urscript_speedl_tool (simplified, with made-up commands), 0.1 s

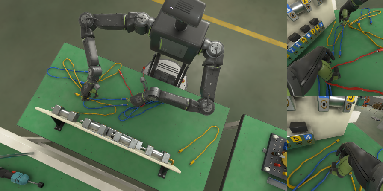R -341 1199 267, 18 90 -39, -92 1 -40, 14, tips 17 27 106, 17 68 107, 6 43 74, -10 41 66, -21 39 59. L -58 1194 283, -11 93 34, 87 -8 49, 14, tips 17 -26 106, 18 -68 108, 6 -43 74, -10 -40 66, -22 -39 60. Base. Camera 2110, 0 97 24, 100 0 0

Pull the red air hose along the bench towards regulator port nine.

right: speedl(in_tool([0.000, 0.000, 0.000, 0.00, 0.00, 0.00]), a=5)
right: rq_move(218)
right: set_thumb([0.000, 0.000, 0.000])
right: set_index([0.000, 0.000, 0.000])
right: set_middle([0.000, 0.000, 0.000])
right: set_ring([0.000, 0.000, 0.000])
right: set_little([0.000, 0.000, 0.000])
left: speedl(in_tool([0.003, -0.016, 0.139, 0.09, 0.21, 0.25]), a=5)
left: rq_move(216)
left: set_thumb([0.000, 0.000, 0.000])
left: set_index([0.000, 0.000, 0.000])
left: set_middle([0.000, 0.000, 0.000])
left: set_ring([0.000, 0.000, 0.000])
left: set_little([0.000, 0.000, 0.000])
set_base([0.000, 0.000, 0.00])
